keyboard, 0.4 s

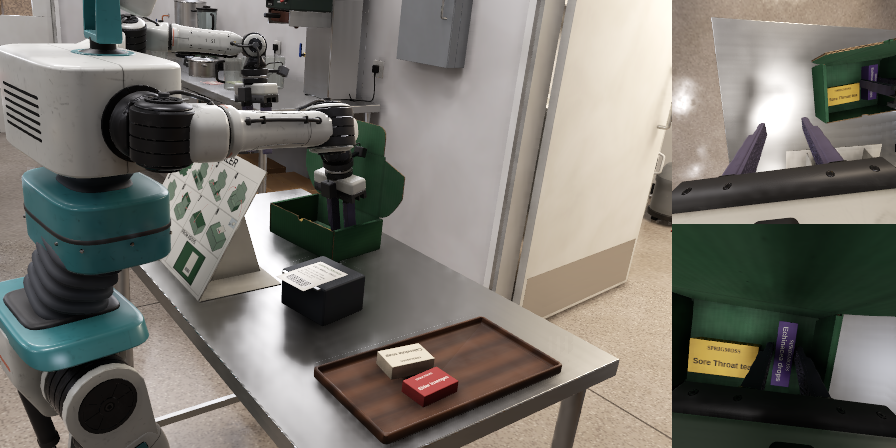R 53 548 1405, 13 98 12, 68 0 -74, 38. L -176 390 1608, 9 99 -10, 67 -14 -73, 62. Base. Camera 573, 2 34 94, 100 -7 0

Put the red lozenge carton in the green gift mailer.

R> r52 s3 e1
